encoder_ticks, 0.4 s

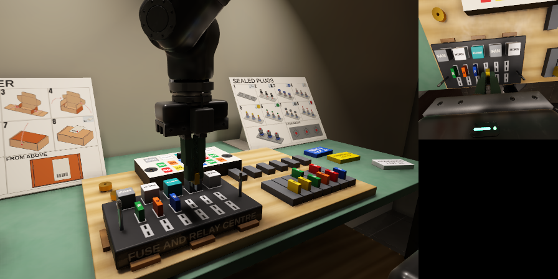R joints -41 36 99 0 45 43, 429 234 110, 0 -1 -100, -3 -100 1, 8. Torso joints 466. Camera 71 415 270, 83 -50 -25, -51 -86 0
1582,2456,3175,2044,2563,2534,8,466

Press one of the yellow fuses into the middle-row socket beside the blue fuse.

1575,2488,3175,2048,2529,2539,0,466
